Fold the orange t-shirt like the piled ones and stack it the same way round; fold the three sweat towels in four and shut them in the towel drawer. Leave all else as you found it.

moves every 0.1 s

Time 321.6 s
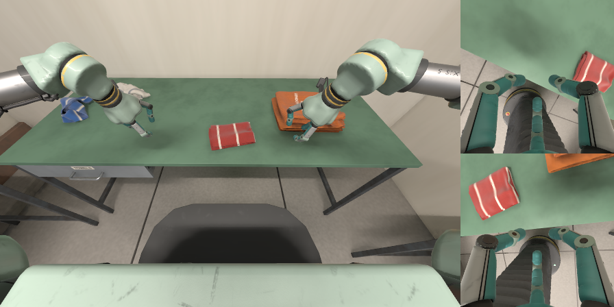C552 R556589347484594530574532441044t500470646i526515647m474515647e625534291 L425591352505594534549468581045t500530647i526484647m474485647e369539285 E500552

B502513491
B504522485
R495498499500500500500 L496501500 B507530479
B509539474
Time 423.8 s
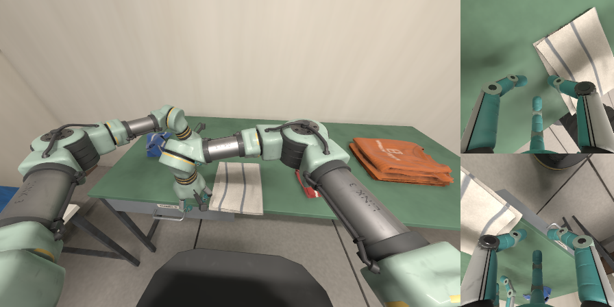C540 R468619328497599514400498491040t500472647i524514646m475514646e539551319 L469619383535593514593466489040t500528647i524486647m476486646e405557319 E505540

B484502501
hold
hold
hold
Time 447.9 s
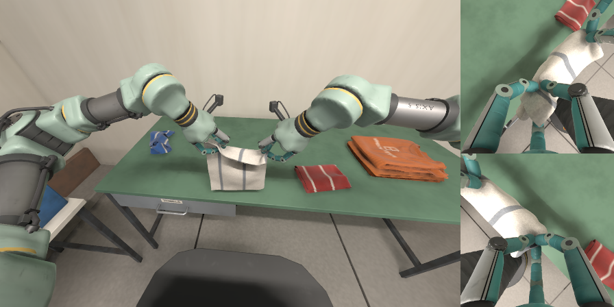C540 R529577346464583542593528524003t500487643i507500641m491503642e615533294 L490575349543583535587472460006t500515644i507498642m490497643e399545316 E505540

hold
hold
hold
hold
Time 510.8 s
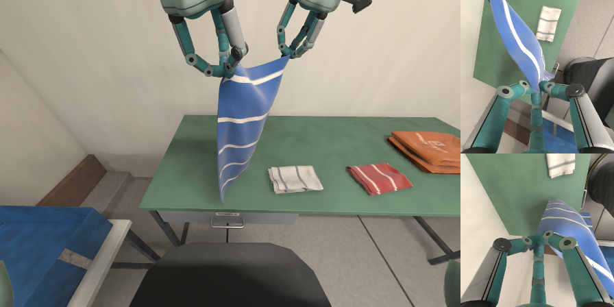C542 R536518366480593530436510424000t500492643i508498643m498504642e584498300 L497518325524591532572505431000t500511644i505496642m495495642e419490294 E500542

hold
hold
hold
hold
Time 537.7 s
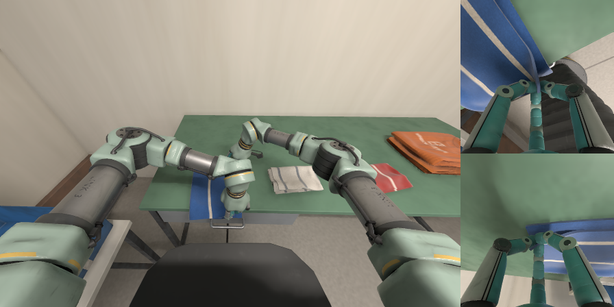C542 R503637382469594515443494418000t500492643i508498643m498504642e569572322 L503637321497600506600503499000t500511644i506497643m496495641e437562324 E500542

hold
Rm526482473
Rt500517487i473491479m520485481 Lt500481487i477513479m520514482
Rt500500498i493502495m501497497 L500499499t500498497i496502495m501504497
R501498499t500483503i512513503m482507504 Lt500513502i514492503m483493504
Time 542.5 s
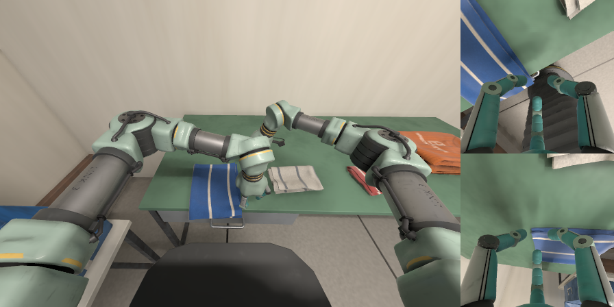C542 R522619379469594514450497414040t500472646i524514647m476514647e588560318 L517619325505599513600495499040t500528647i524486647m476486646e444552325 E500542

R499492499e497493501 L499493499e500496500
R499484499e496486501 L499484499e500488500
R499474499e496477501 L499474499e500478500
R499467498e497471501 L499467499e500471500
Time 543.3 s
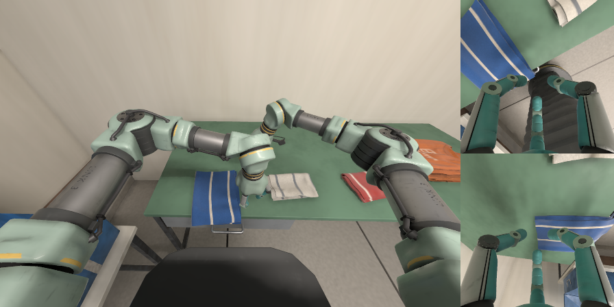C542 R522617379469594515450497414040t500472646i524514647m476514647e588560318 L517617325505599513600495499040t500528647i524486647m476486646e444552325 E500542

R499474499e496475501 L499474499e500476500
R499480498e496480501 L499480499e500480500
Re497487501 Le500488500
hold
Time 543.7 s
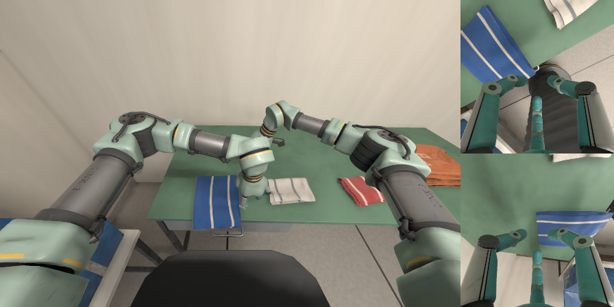C542 R522619379469594515450497414040t500472646i524514647m476514647e588561318 L517619325505599513600495499040t500528647i524486647m476486646e444553325 E500542

hold
hold
hold
hold
hold
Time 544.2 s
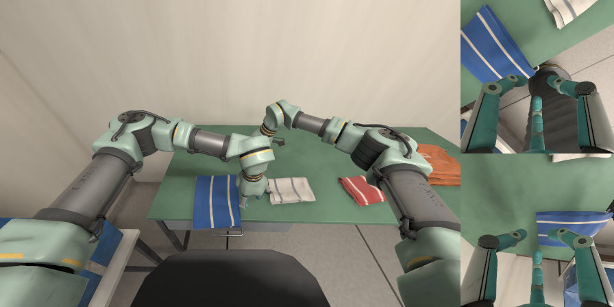C542 R522618379469594514450496414040t500472646i524514647m476514647e588560318 L517618325505599513600495499040t500528647i524486647m476486646e444552325 E500542

B495500499
B482500498
B467500497
B459500496
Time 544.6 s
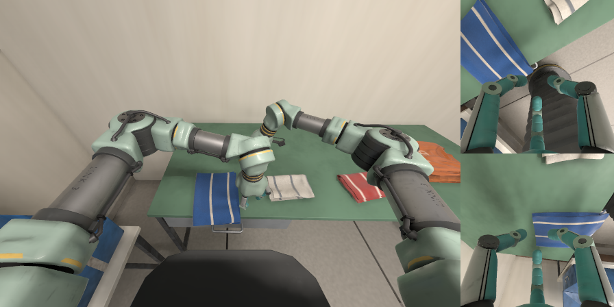C543 R522619377469594514450496414040t500472646i524514647m476514647e589559314 L516619323505599512600495499040t500528647i524486647m476486646e444551321 E500542

B462500496
B474500497
hold
L498504512
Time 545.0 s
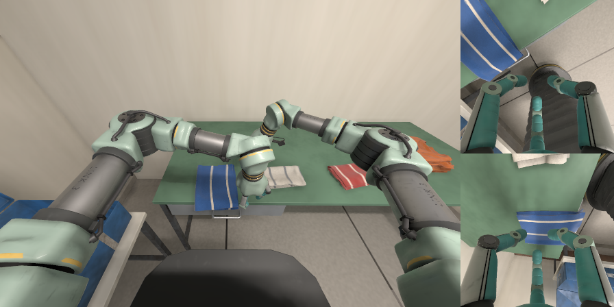C541 R522617381469594516450498414040t500472646i524514647m476514647e587560324 L517618328505599514600495499040t500528647i524486647m476486646e444552330 E500542

L498503510499500500500
hold
hold
hold
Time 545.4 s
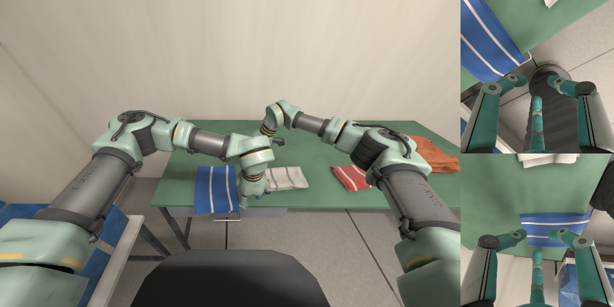C543 R522619378469594514450496414040t500472646i524514647m476514647e588559316 L516619324505599513600495499040t500528647i524486647m476486646e444551323 E500542

hold
hold
hold
hold
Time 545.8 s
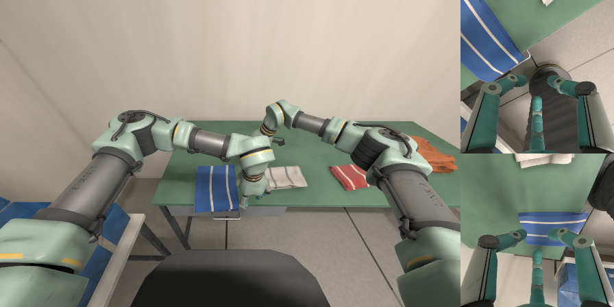C542 R522618379469594515450497414040t500472646i524514647m476514647e588560319 L516618326505599513600495499040t500528647i524486647m476486646e444552326 E500542

hold
hold
hold
R499500494503493499500t500493500i506503500m494504500 L494501499501500499500t500507500i506497500m494497500
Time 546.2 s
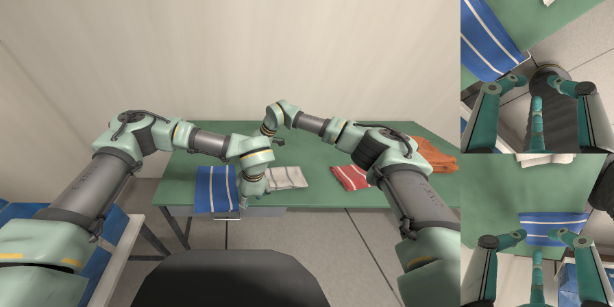C542 R522618379469594514450497414040t500472646i524514647m476514647e588560318 L516618325505599513600495499040t500528647i524486647m476486646e444552325 E500542

R499504492506486497500t500485500i513507500m487508500 L487503501501500498500t500515500i513492500m487493500
R498506488508480496500t500478500i519511500m480511500 L481506502501500497500t500522500i520489500m480489500
R498507486508478495500i515509500 L477506502501500496500t500523500i521488500m479488500
R498506483509477495500 L474506502501500496500t500515500
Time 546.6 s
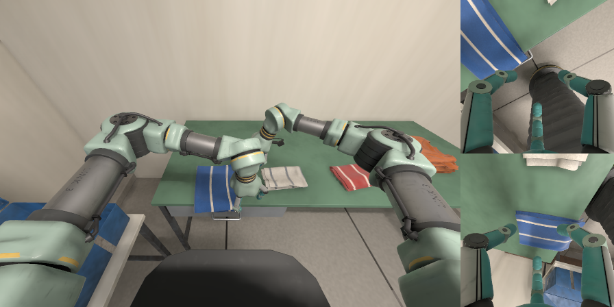C542 R522620376469594516466505406080t500451647i541524647m458524647e590560317 L512620326508599514600492499084t500551647i543475647m457476647e438553325 E500542

R499507482509477495500 L472507502501500496500
R498507480509477496500i502501500 L469508502502500496500
R499508479509477496500 L468508503502500496500
R499509478509477495500 L466508504502500497500
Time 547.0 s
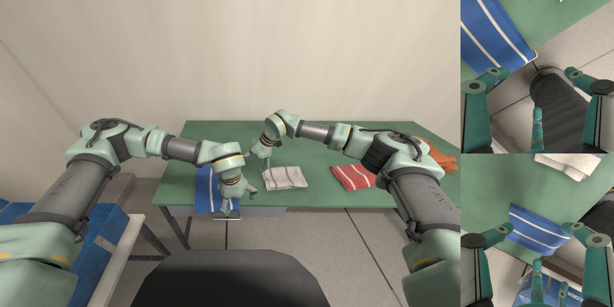C542 R522623370470594517492516402087t500448646i545526647m455525647e594560316 L503623327512598516599488499100t500558647i550471647m450471647e426556323 E500542

R498510477509477495500 L465509504501500497500
R498510476508478495500 L463510504501500497500
R498511475508478496500 L462510503501500496500
R498511475508477496500 L461510503502500496500
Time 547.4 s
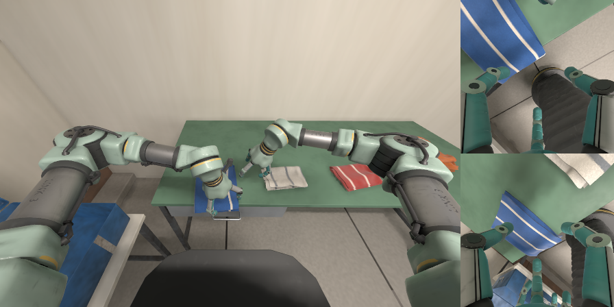C542 R521627363470594519519525405087t500448646i545526647m455525647e597561314 L491626329516597517599484498100t500558647i550471647m450471647e412559319 E500542

R499511475509477496500 L461510504502500496500
R499511475509477495500 L461511504501500497500
R499512475509477495500 L462511504501500497500
R499512475509477495500 L462512504501500497500
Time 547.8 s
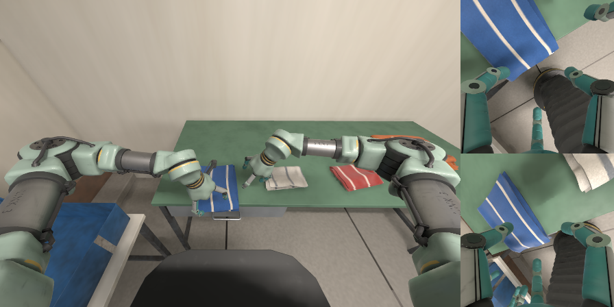C542 R521631356470593521544533416087t500448646i545526647m455525647e601562312 L479630331520596519598480498100t500558647i550471647m450471647e398562312 E500542

R499512475509478496500 L463512504502500496500
R499512476508478496500 L464512504502500496500
R498513477508477496500 L465512504502500496500
R499513478509477495500 L466512504502500497500
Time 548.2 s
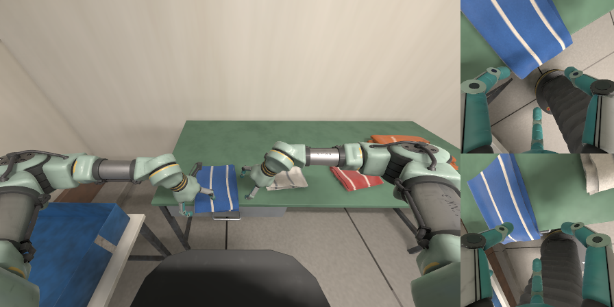C542 R521635348469593522565537434087t500448646i545526647m455525647e603563311 L467634332524595521597476497100t500558647i550471647m450471647e386566302 E500542

R499513480509477496500 L468513504501500497500
R499513481509477496500 L471513504501500497500
R498513482509477496500 L473513504501500496500
R498513483509478495500e499500501 L476512503502500496500
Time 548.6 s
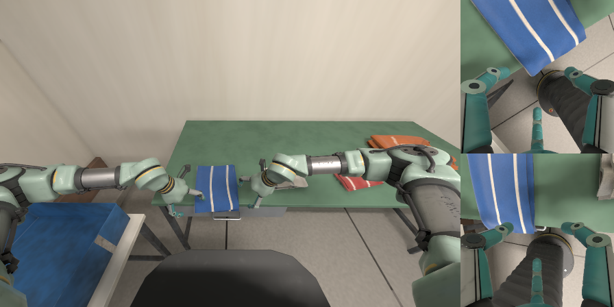C542 R520640342468592523581539457087t500448646i545526647m455525647e604565310 L457639334528594522596472497100t500558647i550471647m450471647e378568294 E500542

R498513485509478495500 L478512503502500496500
R498513488509477495500 L482512503502500497500
R498513490508477496500 L485513503502500497500
R499513492508477496500 L489513502501500497500
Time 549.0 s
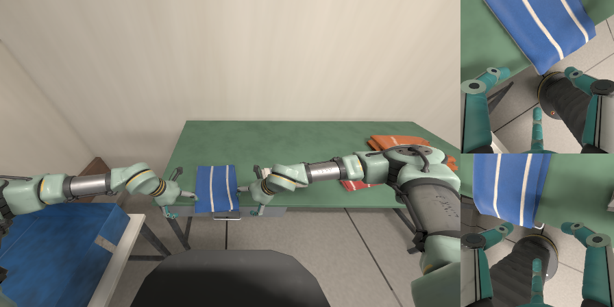C542 R520645338467591524591538484087t500448646i545526647m455525647e603565310 L451644336532592523595468496100t500558647i550471647m450471647e374570288 E500542

R499513494509478496500 L493512502502501496500
R498514496510482498500 L497513501505503496500
R497514497512485501500 L501514501509506495500
R495516497512488504500 L504515500512509495500
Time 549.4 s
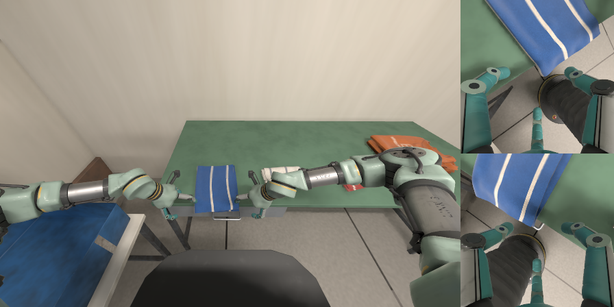C542 R519649337464589526593535508087t500448646i545526647m455526647e603568310 L449648336537589526593464492100t500558647i550471647m450471647e372573284 E500542

R494517498513489505500 L507516500513510495500
R493518498513490506500 L509517500513510495500
R491518498513490506500 L511518500513510495500
R490517498513490506500e507542480 L512518500513510495500
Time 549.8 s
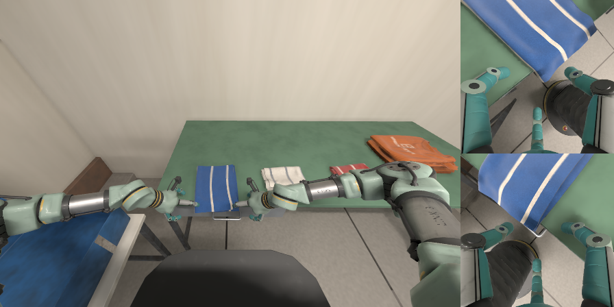C542 R516655337455583534589538525087t500448646i545526647m455526647e605576307 L452654337545583534589461476100t500558647i550471647m450471647e371578281 E500542

R489517498513489505500e510559467 L512517500513511495500
R491516499513490505500e511570455 L512516500513511495500
R494515499514490505500e509566452 L511514499513510495500
R497512500514491506500e506552457 L509512499514510495500
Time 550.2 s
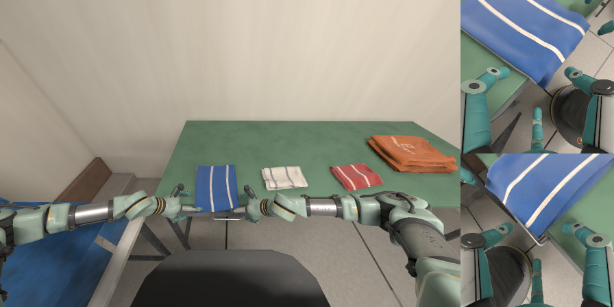C542 R512661337446575539583539541087t500448646i545526647m455526647e608596295 L456659338554574540583461460100t500558647i550471647m450471647e372584279 E500542

R498510500513491505500e504536466 L507510499513509495500
R499506499510493504500 L504506499509507496500
hold
R500500499
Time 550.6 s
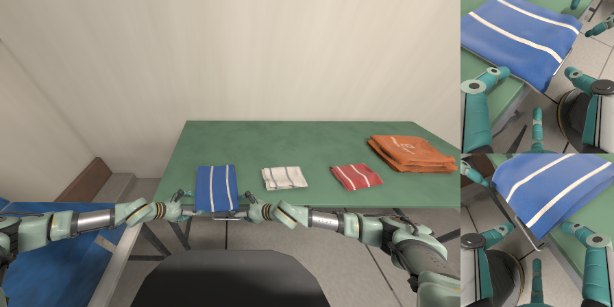C542 R511663338439567542577537552087t500448646i545526647m455526647e610605286 L457662338561567543577463449100t500558647i550471647m450471647e372588277 E500542

hold
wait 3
L501499499
L502499500
hold
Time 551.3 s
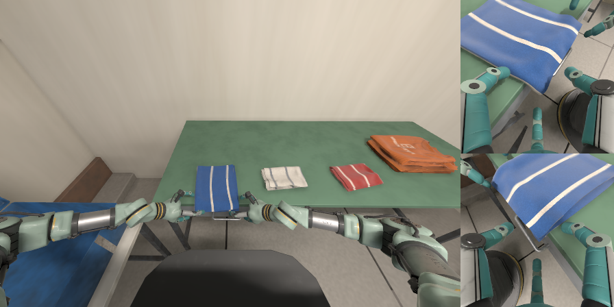C542 R511663337439567543577537553087t500448646i545526647m455526647e610606286 L458662338561567543577463449100t500558647i550471647m450471647e372588277 E500542

hold
L501498499
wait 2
R498499502t500496500i503502500m497502500 L502499501t500499500i499500500m501500500
R496499505e494504504 L504499505
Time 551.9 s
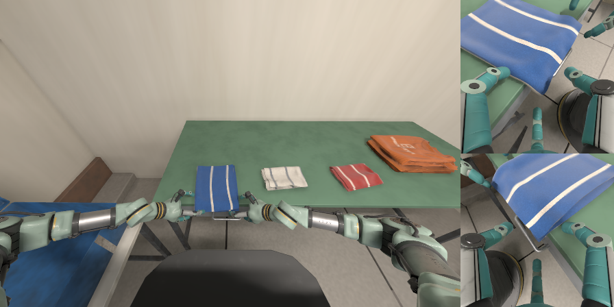C542 R511663338439567543577537553091t500446647i546527647m454526647e610606286 L458662339561567543577463449099t500557647i550471647m450471647e372588277 E500542

R494500509e491506505 L506500508
R492500511e489507505 L506500511
R491500512 L507500512
R491499511 L508500512
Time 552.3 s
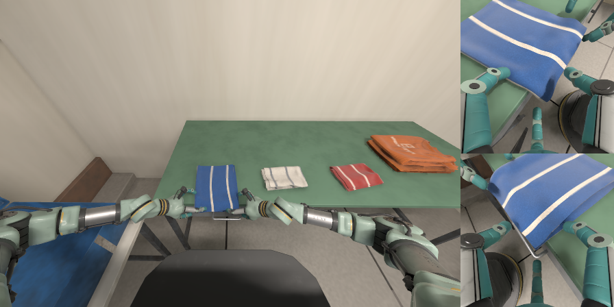C542 R508664342439567542577537552094t500445646i548528647m452527647e607607287 L460662342561567543577463449099t500557647i549471647m450471647e374588280 E500542

R491500510 L509500510
R490499509 L509500508
R490500507 L510500506
R489500505 L511500505
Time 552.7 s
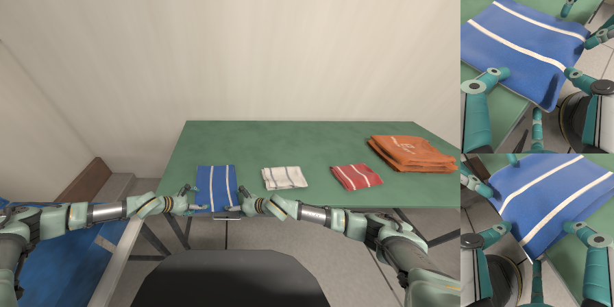C542 R505664345439567542577537553094t500444646i548528647m452527647e603608290 L463663346561567543577463449099t500557647i549471647m450471647e377589284 E500542

R489500503 L512499504
R488499503 L513499503
R488499502 L513499502
R488499502 L512499501
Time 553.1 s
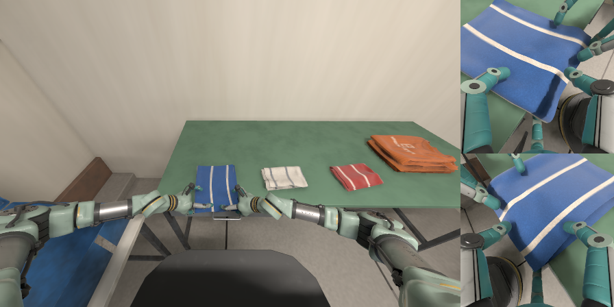C542 R501664346439567543577537553094t500444646i548528647m452527647e600609291 L467663347561567543577463449099t500557647i549471647m450471647e380591285 E500542

R490500501 L511499501
R492499501 L509499501
L506499500
hold
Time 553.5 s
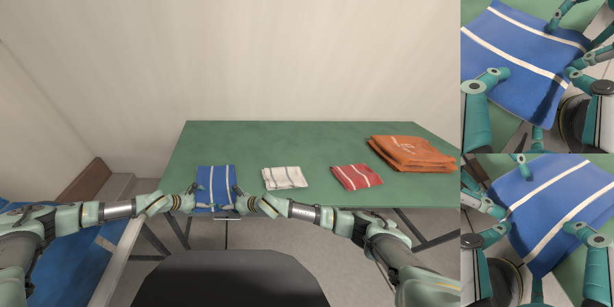C542 R499665346439567543577537552094t500444646i548528647m452527647e597610292 L469663347561567543577463449099t500557647i549471647m450471647e381592286 E500542

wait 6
R501499499
hold
hold
Rt500504500i497498500m504498500 Lt500496500i496503500m504503500
R501498498t500515499i483490498m517490498 L499498498
R502498498t500504500i496497500m504498500 Li496503500m504503500
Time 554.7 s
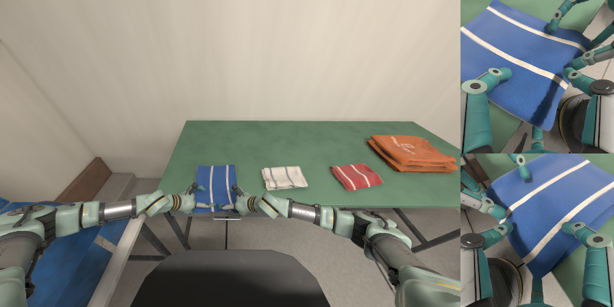C542 R499664347439567543577537553082t500450646i542525647m458524647e597610292 L469663347561567543577463449092t500554647i547473647m453473647e381593286 E500542

R502497498t500515498i483490497m517490497 L498497497t500494500i496502500m504502500
R502497498t500499500i502501500m498502500 L498497497t500493500i496502500m504502500
R502497497 L498497497t500497500i496502500m504502500
R503497497i507504501 L498497497t500497500i495503500m505503500
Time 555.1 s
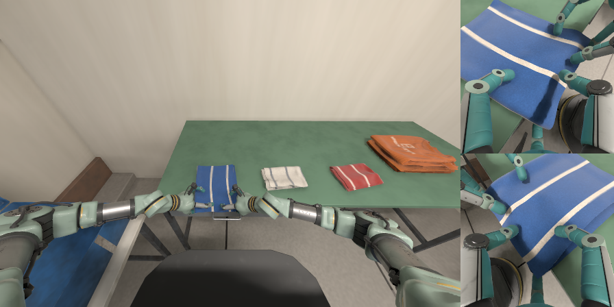C542 R499664346439567543577537553070t500455646i537521646m463521646e598610292 L468663347561567543577463449082t500548647i542475647m457475647e381592286 E500542

Rt500504501i499499501m501499501 L499497497t500488498i484509497m516509497
R503498498t500509499i488493498m512493498 L499497497t500495500i496503500m504502500
R503498498t500502500i498499500m502498500 L499497497t500498500i498502500m502501500
R503497497t500509499i489494498m510494498 L498497497t500501501i503498501
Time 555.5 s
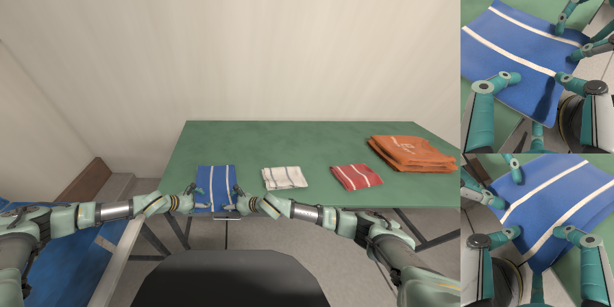C542 R500664346439567543577537552060t500460646i532519646m468519646e599610292 L468662346561567543577463449065t500541646i534480646m465480646e380592285 E500542

R503497497t500503501i499499501m501499501 L498497497t500496500i497502500m503502500
R502497497t500504501 L498497497t500495500i496502500
R502497497t500504499i494497499m506497499 L499497497t500495500m504502501
R502497496t500501500i501501500m499500500 L498497497t500492498i490505498m509505498
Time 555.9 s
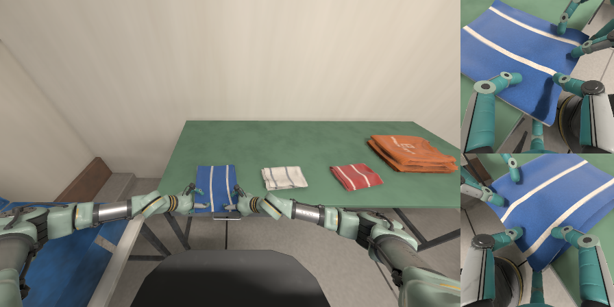C542 R501663345439567543577537553052t500465646i529517646m471517646e599609291 L467662346561567543577463449058t500537647i532482646m468481646e379591285 E500542

R503497496t500504500i498499500m502499500 L498497497t500497500i498501500m502501500
R503497497i499499501m501499501 L498497497t500496500i497502500m503502500
R503497497t500502500i497498500m503498500 L499497496t500498500i497502500m503502500
R503497497t500512496i484491494m516491494 L499497497t500485495i481511492m519511492
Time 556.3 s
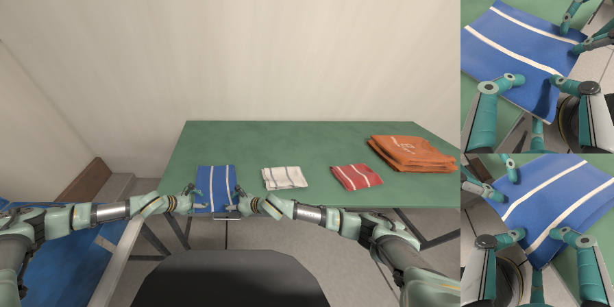C542 R501663344439567543577537552046t500469646i527515646m473515646e600609291 L466661345561567543577463449047t500531646i527485646m473484646e378591284 E500542

R503497497t500504500i496498500m504498500 L499497497t500496501i497502501m503502501
R503497497t500502501i499499502m501500502 L498497497t500499501i500500502m500500502
Rt500497501i503502502m497502502 L498497497i504498503m497498503
R503498498t500508497i490494496m511494496 L498497497t500492497i490506496m510506496
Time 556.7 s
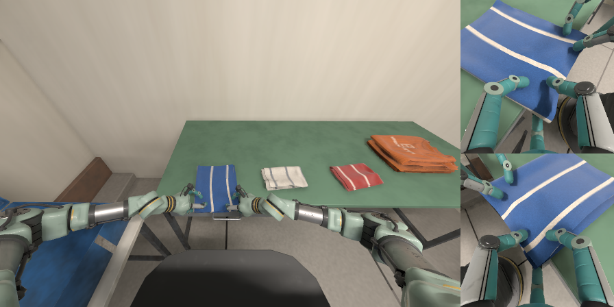C542 R502662344439567543577537552035t500473646i522512646m478513646e601609290 L466661344561567543577463449034t500526646i521488646m479488646e378590283 E500542

R503497498t500502500i498499500m502499500 Lt500498501i499501501m502501501
R503497497t500502501i498499501m501499501 L498498497t500498502i499501502m501501502
R503496497t500500502i500500502m499500502 Lt500499502i501499502m500500502
R503496497t500503501 L498499497t500499500m501501500
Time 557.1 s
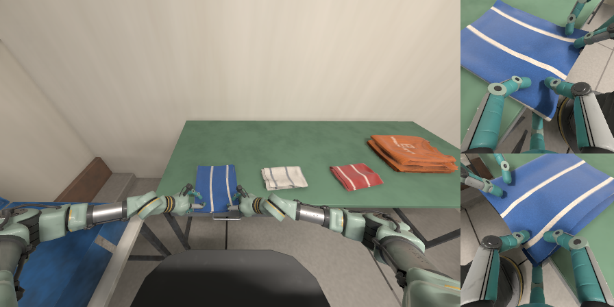C542 R503661343439567543577537552026t500477646i517510646m482510646e602608290 L465660344561567543577463449026t500522647i518490647m482490647e377590283 E500542

R502496497t500507501i497498501m503498501 L498499497t500490496i487507494m512507494
R502496497t500505500i496498500m504498500 L498499497t500496500i497502500m503501500
R502496498t500505500i496498500m504498500 Lt500497501i498501501m502501501
R503497498t500507497i492495496m508496496 L499498497t500499502m500500503
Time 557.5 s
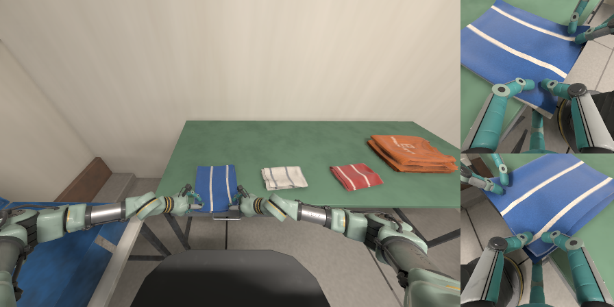C542 R504661343439567543577537553017t500483647i514508647m485508647e603608290 L464661343561567543577463449015t500517646i513493646m487492646e376589282 E500542

Rt500519490i478487485m522487485 Lt500496498i495503498m505503498
Rt500527483i468482474m532482474 Lt500483491i479512487m521512487
Rt500522486i473487478m529484477 Lt500474484i469518475m531518474
Rt500525482i472488475m533482472 L500498499t500472481i468518471m533518470
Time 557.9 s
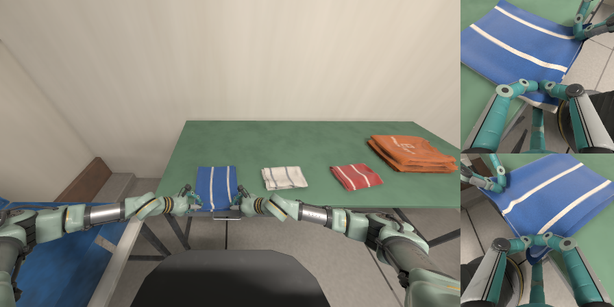C542 R504660343439567543577537553003t500490644i506498641m489506644e603608290 L464660343561567543577463449004t500512645i507498643m491496645e376589282 E500542

Rt500525482i472490475m533481471 Lt500472481i469515471m533518469
Lt500472480
Rt500526481m533481470 Lm533518469
hold
Ri471489475
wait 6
R501495499 L499496498
R501491499 L499492498
R502487500 L500487498
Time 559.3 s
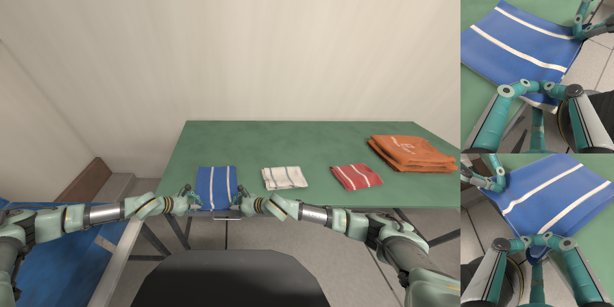C542 R504659342439566543577537553003t500490644i506498641m490506644e603607290 L464659343561567543577462449003t500511645i506499643m491495644e376589282 E500542

R502483501 L500483498e497488504
R502476502499501498500 L500476500499499502500
R501469503498502497500 L499469502498498504500
R500460505497503495500 L499460504497497505500
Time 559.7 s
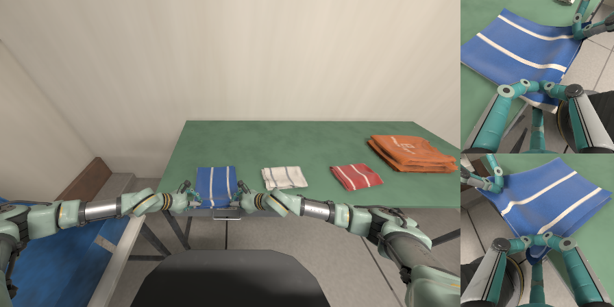C542 R504653343440568542578537551003t500490644i506498641m490506644e604604292 L464653343560568543578463449003t500511645i506499643m491495644e375585283 E500542

R500453506496503495500e497466527 L500453506497497505500
R500449507496503495500 L500449507496497505500
R501448506496503495500 L500448507496497505500
R501450505496504495500 L500450506496497505500
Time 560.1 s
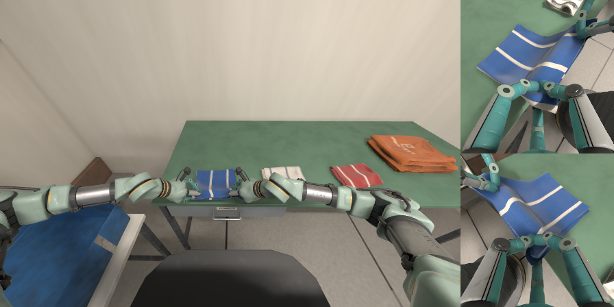C542 R504638346445572542581534547003t500490644i506498641m490506644e603593300 L464638345555572542581465454003t500511645i506499643m491495644e374575286 E500542

R501452505497504495500 L500452505497496505500
R501454505497504496500 L500453505497496505500
R501455505497504496500 L500454504497496504500e503469511
R500456504497504496500 L500455505497496504500
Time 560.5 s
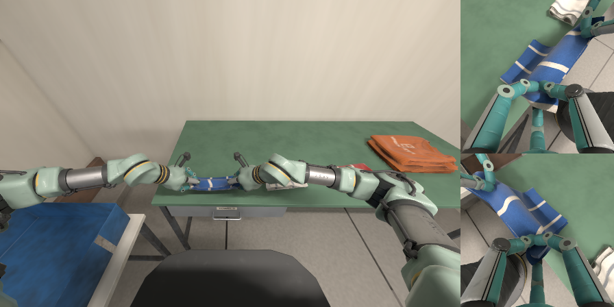C542 R504624348450576541585532542003t500490644i506498641m490506644e601582307 L464624347550576541585468458003t500511644i506499643m491495644e374566290 E500542

R500457504497504496500 L500457504497496504500
R501459503497504496500 L500459503497496504500
R501460502497504496500 L500460501497496504500
R501460500497503497500 L500460500497496504500i469515471
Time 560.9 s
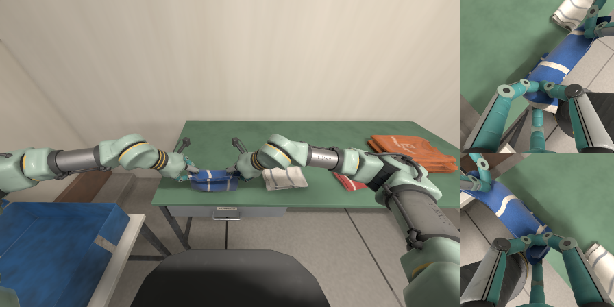C542 R504611349455580541588530538003t500490644i506498641m490506644e599572312 L464611349545580541588470463003t500511644i506499643m491495644e376557292 E500542

R501461499497503497500m533480470 L500460499497497503500
R501461499497502497500 L500460499498498503500
R501463499498502497500 L500462499498498503500
R501467499498502497500 L499467499498498503500
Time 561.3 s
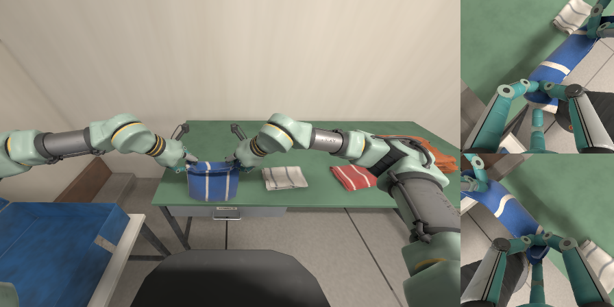C542 R504598349459582539589528535003t500490644i506498641m490506644e596562315 L464599349541582540590471466003t500511644i506499643m491495644e377549294 E500542

R501473499498502498500 L499473499498497503500
R501482499498502498500 L499482499498498502500t500473481
R502490499
hold
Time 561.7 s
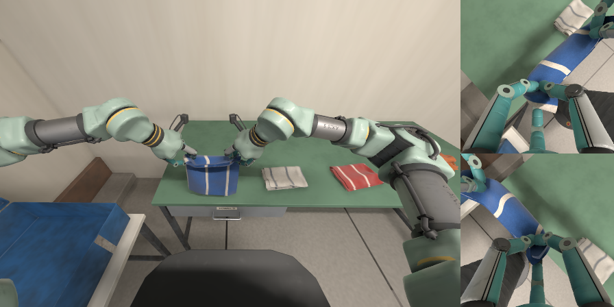C542 R503592349461584538591527532003t500490644i506498641m490506644e594556316 L464592349539584539591472468003t500511644i506499643m491495644e378545295 E500542

hold
hold
hold
hold
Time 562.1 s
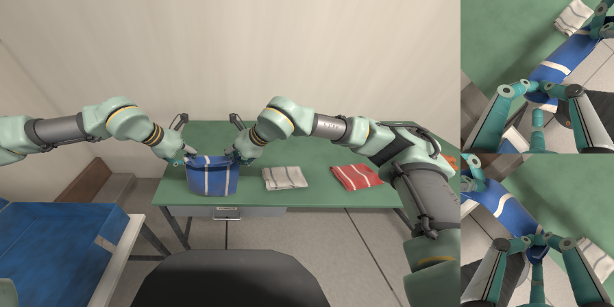C542 R504592349461584538591527532003t500490644i506497641m490506644e594556316 L464592349539584539591472468003t500511644i506499643m491495644e378545295 E500542

hold
hold
hold
hold
